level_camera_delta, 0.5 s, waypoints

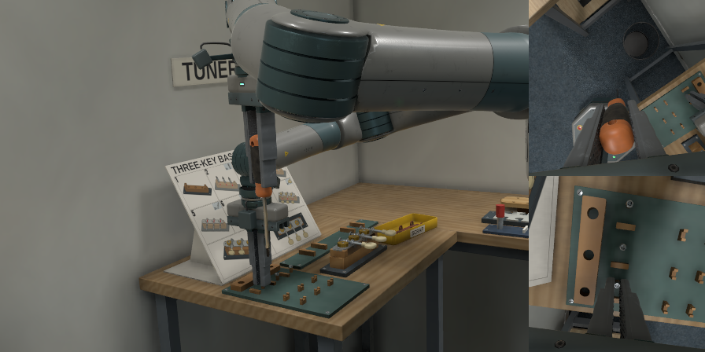R -33 444 1166, 0 100 0, 81 0 -59, 8. L -13 176 913, 1 100 0, -44 0 90, 33. Base. Camera 475, -1 19 98, 100 6 0

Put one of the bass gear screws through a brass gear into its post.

R507479504500500500492 L500500500500500500490 B500499500
